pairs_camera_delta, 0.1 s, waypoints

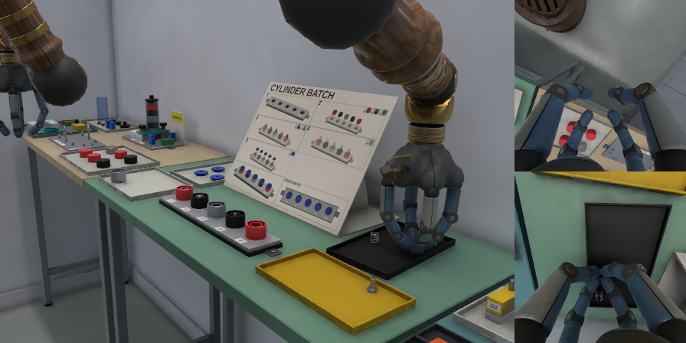R 284 124 873, 0 97 26, 4 -26 96, 11, tips 0 -15 178, 15 0 178, 0 15 178, -15 0 178. L -669 -119 1373, -1 97 26, -93 9 -35, 47, tips 0 33 179, 33 0 179, 0 -34 179, -34 0 179. Base. Camera 371, 1 -97 -26

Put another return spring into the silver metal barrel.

R: position x=+0 y=-29 z=-8 rotation rx=+0.1 ry=+0.3 rz=+0.8 grip=-11 thumb thumb_x=+0 thumb_y=+7 thumb_z=-4 index index_x=-14 index_y=+0 index_z=-8 middle middle_x=+0 middle_y=-13 middle_z=-7 ring ring_x=+14 ring_y=+0 ring_z=-8 | L: position x=+0 y=+0 z=+0 grip=+1 thumb thumb_x=+0 thumb_y=-1 thumb_z=+0 index index_x=+0 index_y=+0 index_z=+0 middle middle_x=+0 middle_y=+0 middle_z=+0 ring ring_x=+0 ring_y=+0 ring_z=+0 | base forward=+0 left=+0 turn_left=+0.0
